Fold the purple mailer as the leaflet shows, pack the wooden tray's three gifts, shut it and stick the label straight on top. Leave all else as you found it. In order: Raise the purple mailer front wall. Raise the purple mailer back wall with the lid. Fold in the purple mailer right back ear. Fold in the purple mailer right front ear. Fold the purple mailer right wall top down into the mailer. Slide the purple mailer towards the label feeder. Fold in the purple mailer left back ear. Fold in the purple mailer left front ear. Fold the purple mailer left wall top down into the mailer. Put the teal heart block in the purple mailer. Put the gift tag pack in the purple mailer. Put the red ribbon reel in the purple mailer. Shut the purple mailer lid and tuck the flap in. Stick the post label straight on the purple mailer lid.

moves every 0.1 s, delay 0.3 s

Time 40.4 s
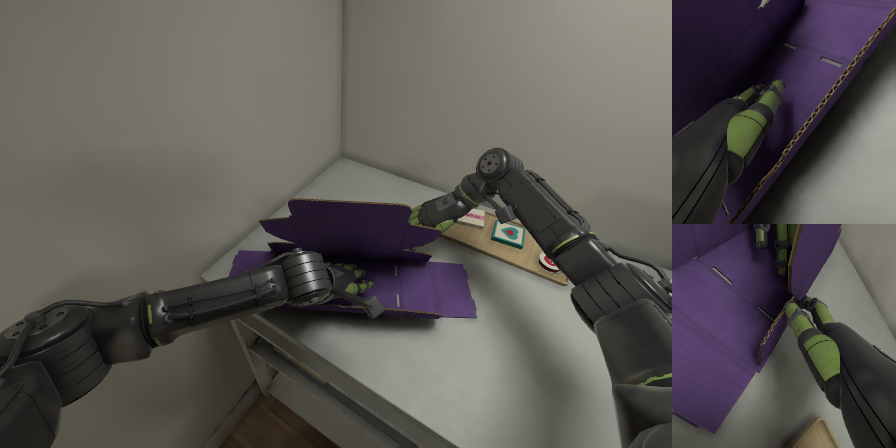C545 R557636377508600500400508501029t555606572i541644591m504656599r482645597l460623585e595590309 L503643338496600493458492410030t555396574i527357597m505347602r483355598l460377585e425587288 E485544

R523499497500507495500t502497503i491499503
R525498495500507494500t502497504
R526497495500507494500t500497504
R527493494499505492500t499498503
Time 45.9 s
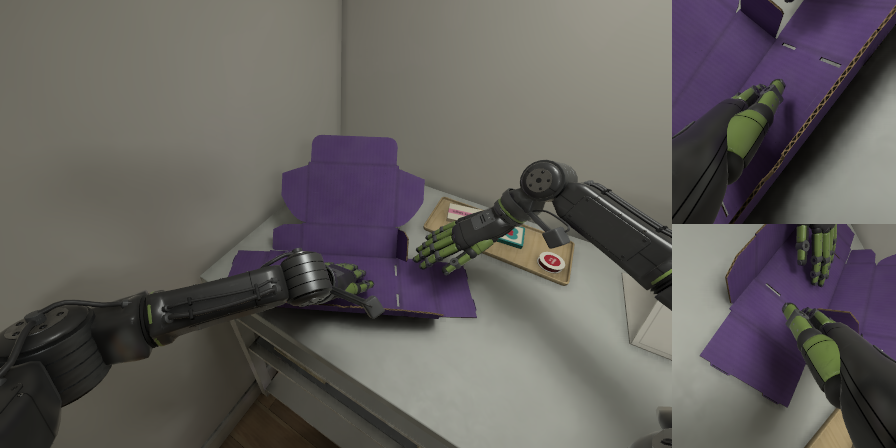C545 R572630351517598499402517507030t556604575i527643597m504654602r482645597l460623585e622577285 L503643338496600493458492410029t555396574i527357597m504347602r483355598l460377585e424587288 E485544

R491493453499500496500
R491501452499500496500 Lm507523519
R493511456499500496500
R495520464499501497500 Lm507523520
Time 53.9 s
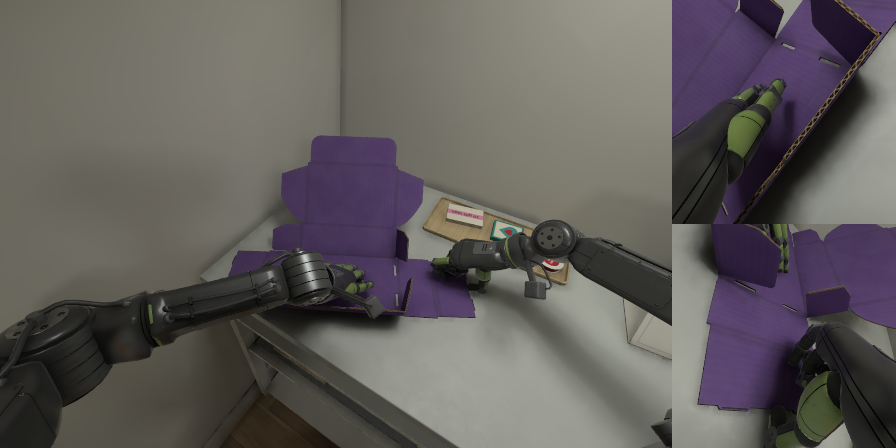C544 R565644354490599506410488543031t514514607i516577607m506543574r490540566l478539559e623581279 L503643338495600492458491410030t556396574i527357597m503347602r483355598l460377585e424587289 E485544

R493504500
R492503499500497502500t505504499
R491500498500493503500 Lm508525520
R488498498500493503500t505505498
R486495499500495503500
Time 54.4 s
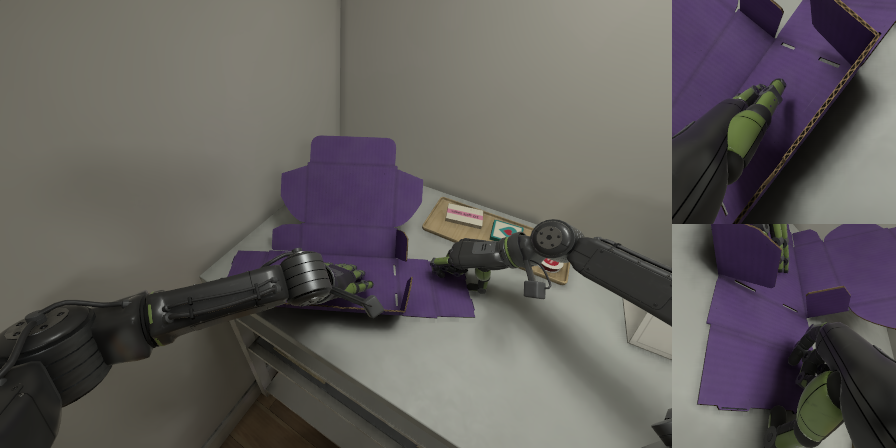C544 R565644354490599506410488541031t514514607i516577607m506543574r490540566l478539559e623582279 L502643338495600492458491410030t556396574i527357597m504346602r483355598l460377585e424587289 E485544

R485492500 Lm509524520
R484490501500499503500t503506497
R482488501501501504500t502507496
R479486502501502505500t501507496
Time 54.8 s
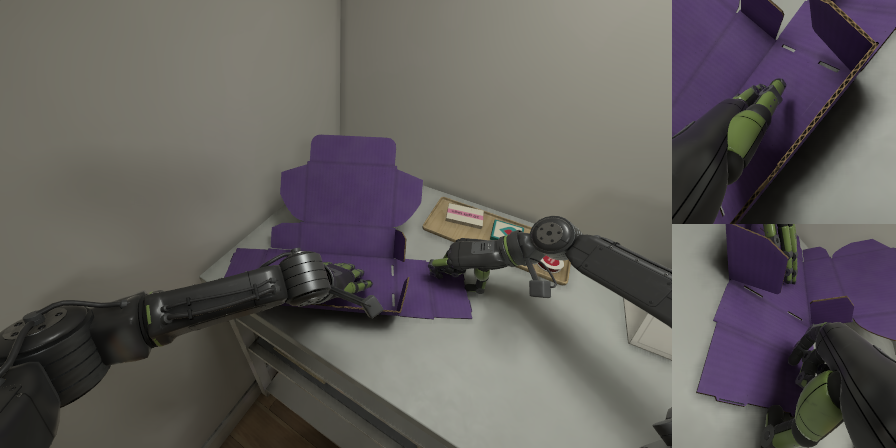C545 R562643353487599505407486534031t518514608i516577607m506543574r490540566l478539560e622583279 L502643338495600493459492409029t556396574i527357597m500347602r483355598l460377585e423587288 E485544

R477483501501503506500t500507496 Lm518524519
R476481501502504507500t499506497e503493499 Lm520524519r500503503
R474479500502506507500t499506497 Lm522524519
R472479499502507506500 Lm523524519r500499498
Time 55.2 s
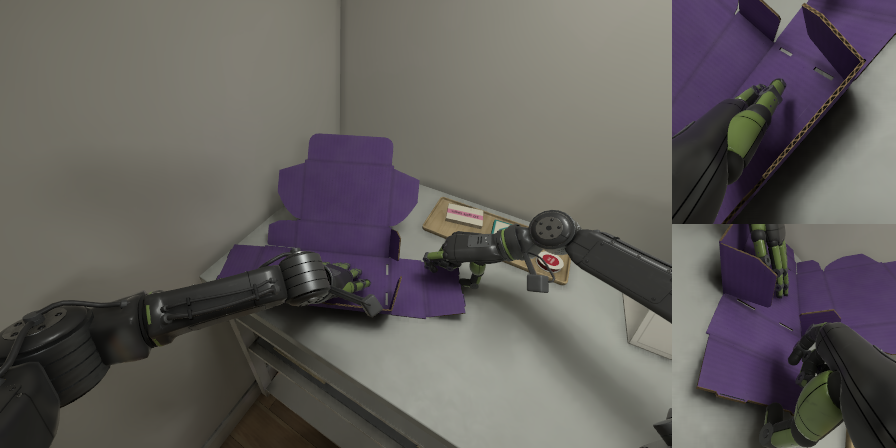C544 R557636354482598508409480535029t518516607i516577607m506543574r490540566l478539560e622581280 L501643339495600493461491408029t556396574i527357597m495347602r482355598l460377585e423587288 E485544

R474479500501507504500t500501499 Lm523524519r500499499
R476476500501507502500t500499500 Lm522524519r500498498
R475479500500506501500t500497501 Lm520524519
R474482501500504500500t500497501
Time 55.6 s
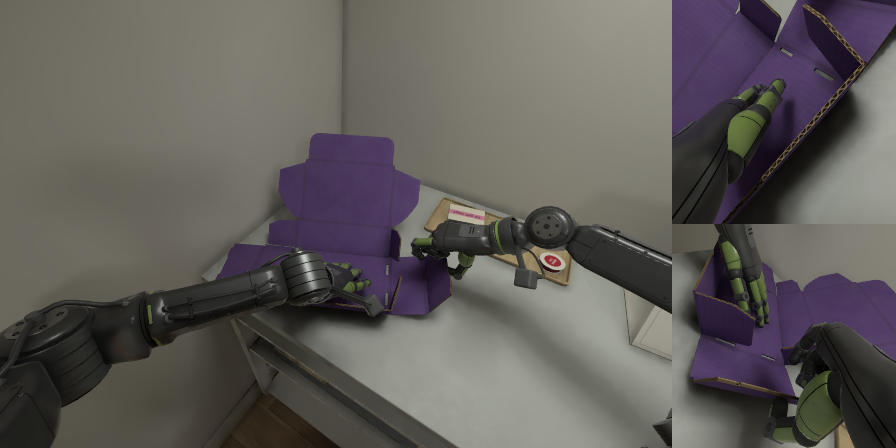C545 R548626353476596512414473543023t517522604i516577607m506543574r490540566l478539560e625577279 L502643339495600493461492408030t556396574i527357597m499347602r482356598l460377585e425587288 E485544

R476488502500502500500t500497501 Lm520525519
R484495502t501497500 Lm521525519
R505505500t501497500 Lm520525519
R526514498500498500500
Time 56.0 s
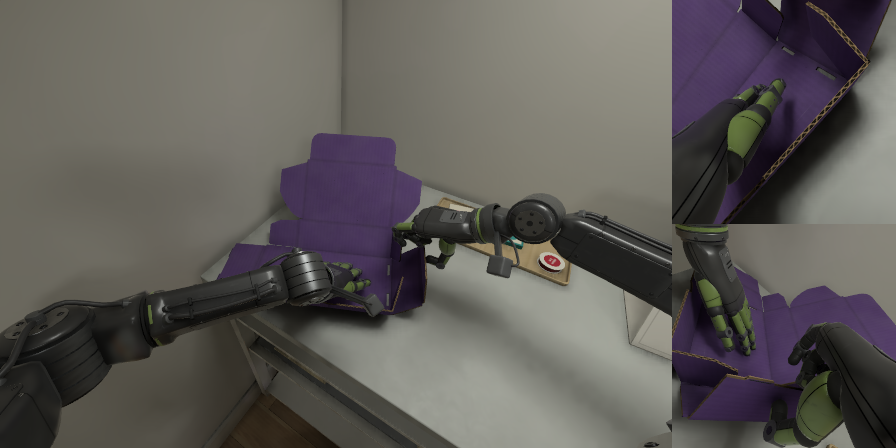C545 R537618353476596514417472548027t516519606i516577607m506544574r490540566l478539560e622579284 L502643339495600493461492408030t556396574i527357597m502347602r482355598l460377585e425587288 E485544

R536522499500495500500t500498500
R535527501499493500500 Lm514526520
R534527502499493498500r500500501
R534523501499493497500 Lm513526520
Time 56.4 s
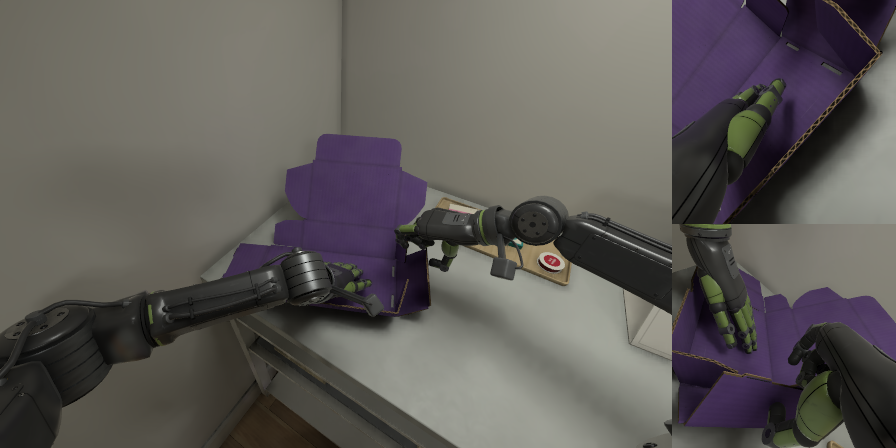C545 R544623353476596513415472545029t516516607i516577607m506543574r490540565l478539559e625576280 L502643339496600492460491409030t556396574i527357597m508346601r482355598l460377585e425587288 E485544

R537511499498495497500t500500499
R539498498498499497500t500501500 Lm512527521
R531486498498505496500 Lm511527521
R520480497497510495500
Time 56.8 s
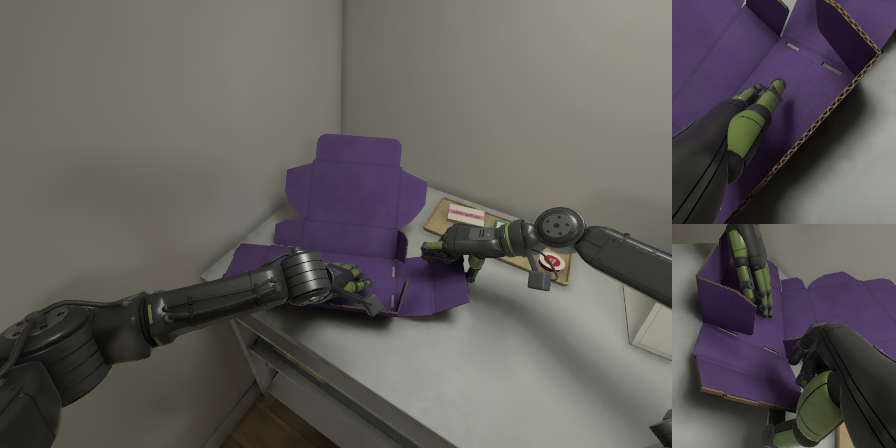C545 R560632353478597509410476537029t516516607i516577607m506543574r490540566l478539560e626576277 L502643338496600492460491409030t556396574i527357597m509346601r482355598l460377585e425587288 E485544

R512476497496513494500e500417508 Lm510527521
R510475498496515493500e492422507 Lm509527521
R505475497495517496500e490442501
R493480493493518501500e490459499 Lm508528521
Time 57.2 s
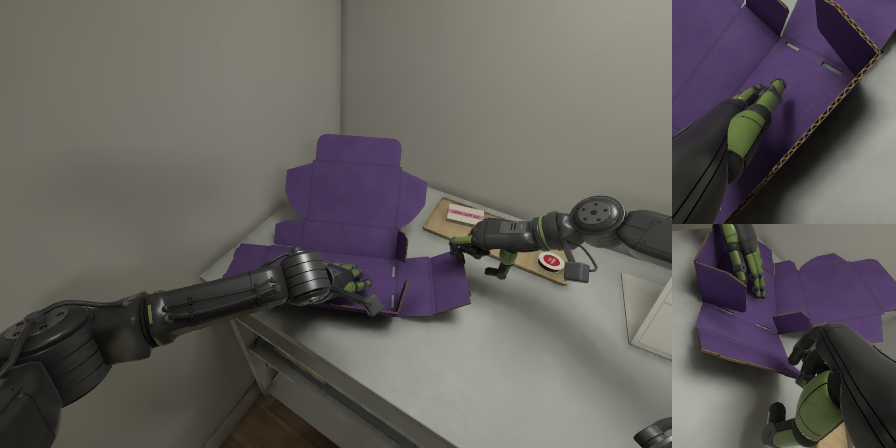C545 R570624352486599507414484549028t516517607i516577607m506543574r490540566l478539560e628550278 L502643339496600492460491409030t556396574i527357597m508346601r482355598l460377585e424587288 E485544

R486482492492518504500e489466500
R485482492492518504500e486466502 Lm507528521
R484482492493518504500e482464503 Lm507528522
R483482492493518505500e478462504
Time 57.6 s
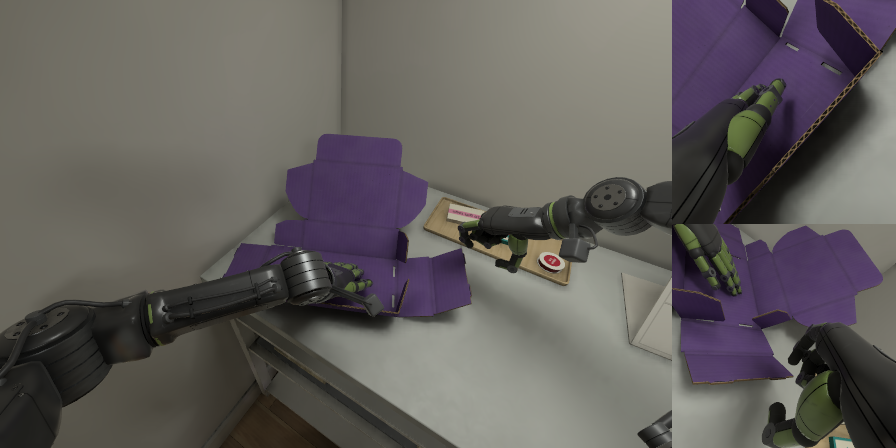C545 R568614348487599500433491574028t516517607i516577607m506543574r490540566l478539560e624528278 L502643339496600492460491409030t556396574i527357597m507346601r482355598l460377585e424587288 E485544

R483482492492518505500e475463504 Lm507527522
R484482493492518505500e473464503
R489488495494513503500e480476502
R495495498
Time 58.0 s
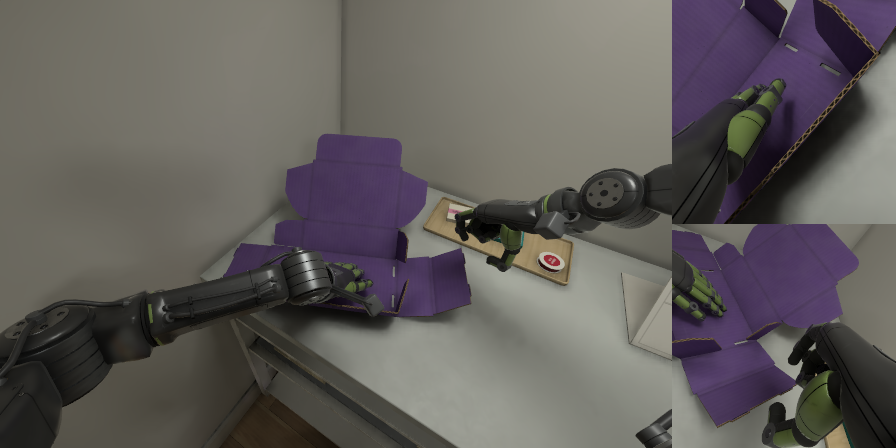C545 R562607345481598494453496588028t516517607i516577607m506543574r490540566l478539560e614512279 L503643338496600492459491409030t556396574i527357597m506346601r482355598l460377585e425587288 E485544

Lm507528522
hold
hold
Lm508529522
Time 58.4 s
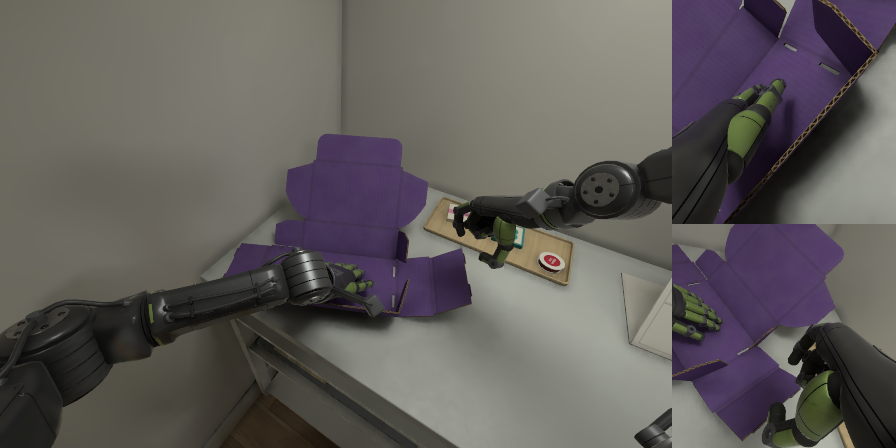C545 R559604343478597491464500593028t516517607i516577607m506543574r490540566l478539560e609505280 L503643338496600492459491409030t556396574i527357597m505346601r482355598l460377585e425587288 E485544

L499512494
L501502497
L502492500
L502484501m507526519
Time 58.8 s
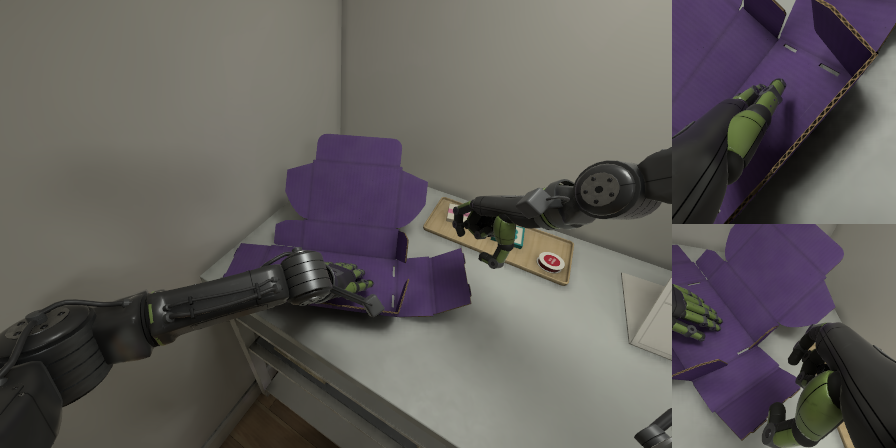C545 R559604343478597491464500593028t516517607i516577607m506543574r490540566l478539560e609505280 L503643338496600492459491409029t556396574i527357597m505347602r482355598l460377585e425587288 E485544

L501476500m504518513e506481509
L499466498496501500500m504509505e501479508
L498457497499499498500m496488492e495480505
L498453494502498495500m493480485e491482503
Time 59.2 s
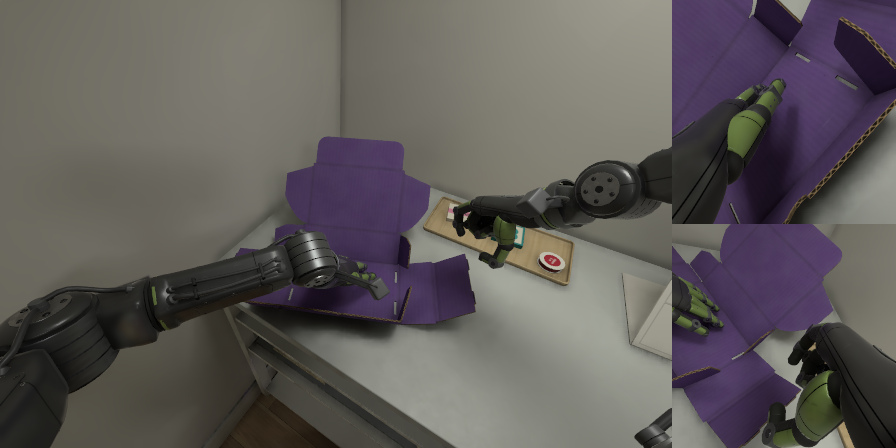C545 R559604343477597491464500593028t516517607i516577607m506543574r490540566l478539560e609505279 L503634339493599485458483411017t556396574i527357597m512372622r482355598l460377585e426582290 E485544

L499451495504497493500t499500500m492479483
L500451501505496492500m496487488
L502454508505496492500
L503457515505495493500
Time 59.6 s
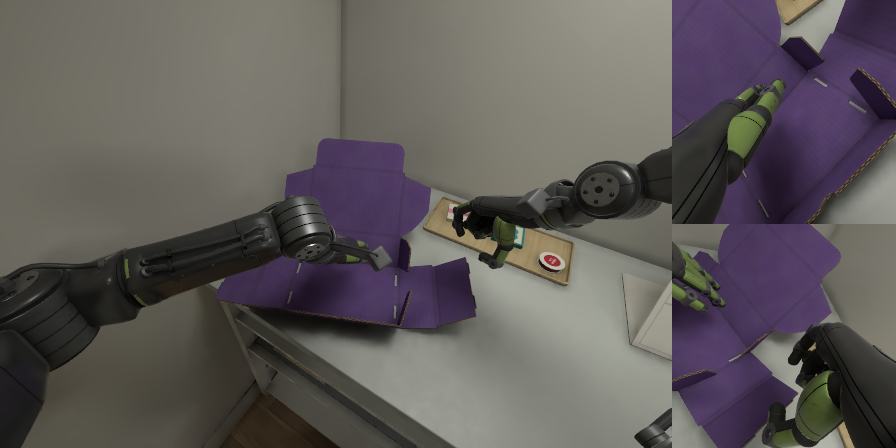C545 R559604343478597491464500593028t516517607i516577607m506543574r490540566l478539560e609505279 L503616337500599489459490409026t556396574i527357597m506353608r482355598l460377585e422574291 E485544

L505457520505494493500
L506458522505494492500e506483505
L506459523506495492500e507482505
L505459523506494492500
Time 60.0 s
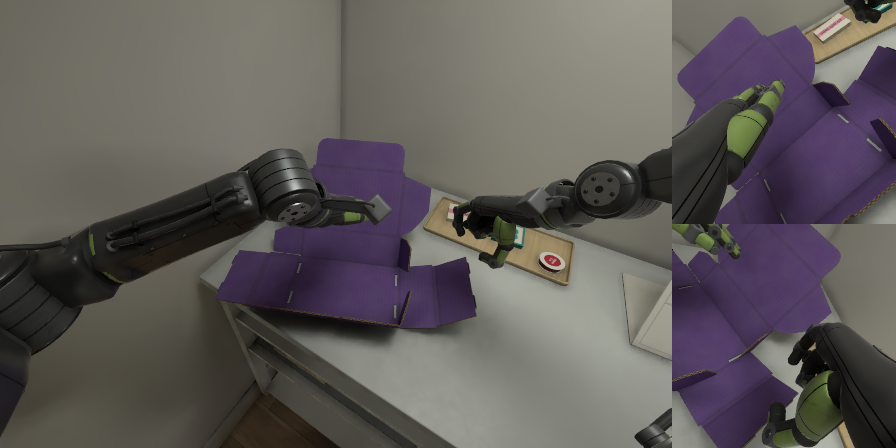C545 R559604343478597491464500593028t516517607i516577607m506543574r490540566l478539560e609505279 L506596344512599497466501406029t555396574i527357597m505347602r482355598l460377585e422568293 E485544

L504464519505495493500
L502480510503497496500
L500494502
hold
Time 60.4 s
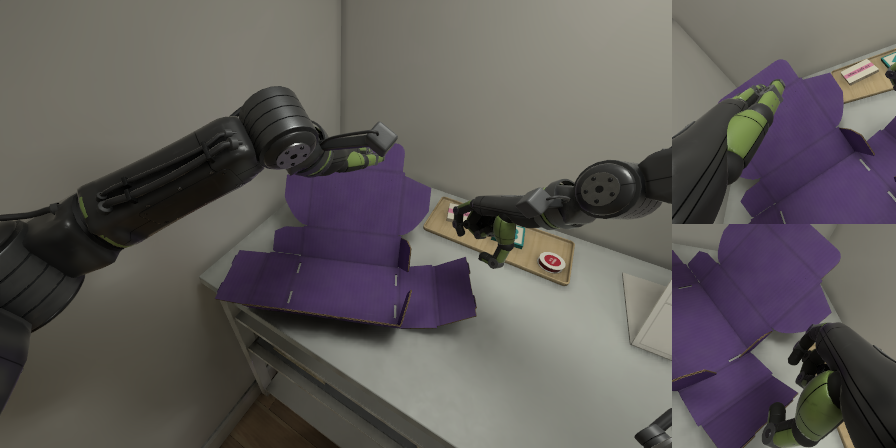C545 R559604343478597491464500593028t516517607i516577607m506543574r490540566l478539560e609505279 L508579354523597506474512404029t555396574i527357597m505347602r482355598l460377585e425561295 E485544

hold
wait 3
R501498498500501501500
R503497498
R506495497500501501500
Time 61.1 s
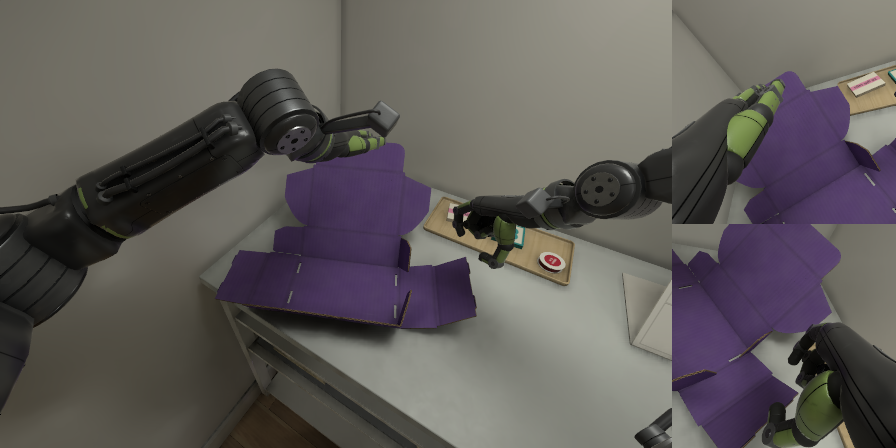C545 R559604343478597491464500593028t516517607i516577607m506543574r490540566l478539560e609505279 L509578355524597507475513404029t555396574i527357597m505347602r482355598l460377585e425560295 E485544

R508494496501501501500
R509494495500502501500e513509485
R510494494500502502500e516513483
R511495494500502502500e517515482
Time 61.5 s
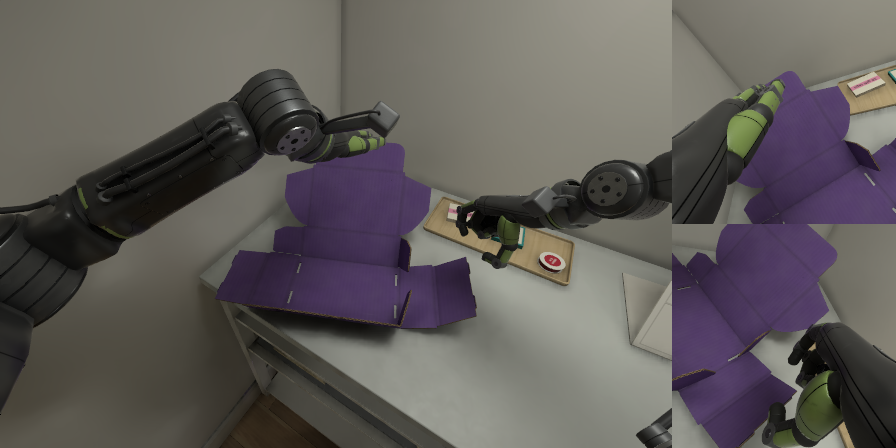C545 R561603343476597492465500594028t516517607i516577607m506543574r490540566l478539560e612507274 L509578355524597507475513404029t555396574i527357597m505347602r482355598l460377585e425560295 E485544

R510496493499501502500e517518482
R509498493499501503500e518522482
R507499493499501503500e518525483
R505501494499501502500e517527486
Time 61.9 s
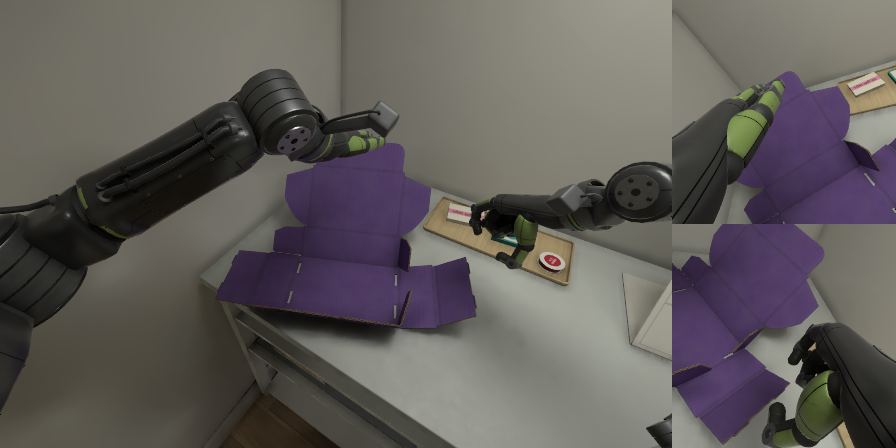C545 R566601341473596492468499595028t516517607i516577607m506543574r490540566l478539560e619513267 L509578355524597507475513404029t555396574i527357597m505347602r482355598l460377585e425560295 E485544

R502503495499500501500e516530488
R500503496499500501500e513531492
R498504497499499501500e511531495
R495504499499499500500e510530498
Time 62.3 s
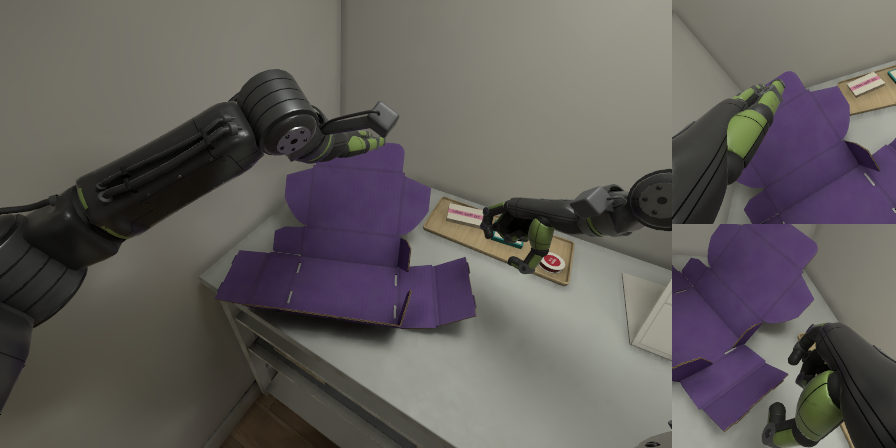C545 R568601338469595491469499595028t516517607i516577607m506543574r490540566l478539560e626524260 L509578355524597507475513404029t555396574i527357597m505347602r482355598l460377585e425561295 E485544

R493504501499499499500e508529502
R492503503500498498500e505525506
R492502504500498497500e503524509
R492501505501499497500e502522509
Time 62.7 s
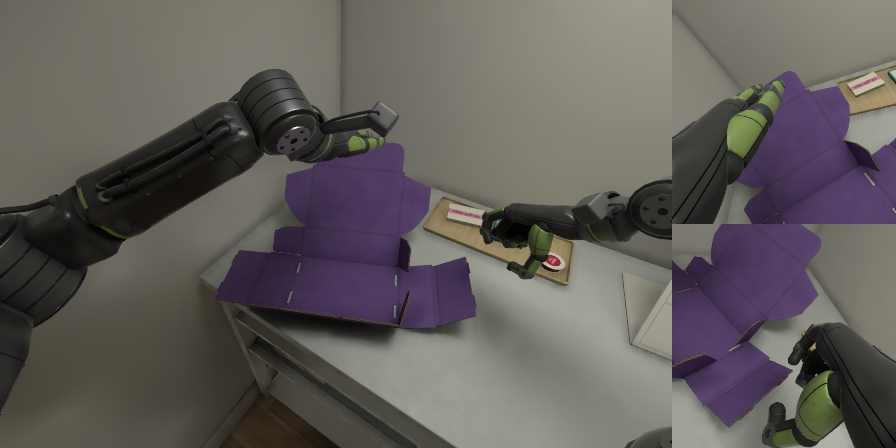C545 R567603338468594489468500595028t516517607i516577607m506543574r490540566l478539560e631537259 L509578355524597507475513404029t555396574i527357597m505347602r482355598l460377585e425560295 E485544

R492500506501499497500e501518510
R492499505501499497500e500514510
R493498505502499497500e500511508
R494498505502499497500e500508507
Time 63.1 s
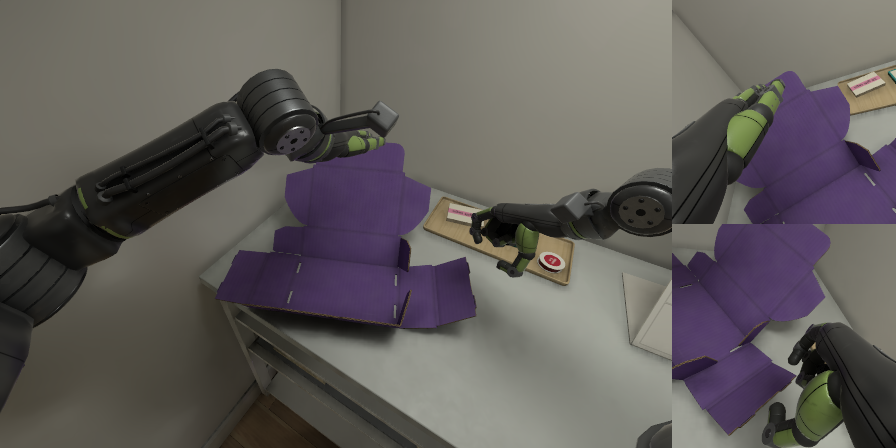C545 R564605340472595489465501594028t516517607i516577607m506543574r490540566l478539560e632547263 L509578355524597507475513404029t555396574i527357597m505347602r482355598l460377585e425560295 E485544

R495498504e499507508
R497498502501500499500
R498497500501500499500
hold
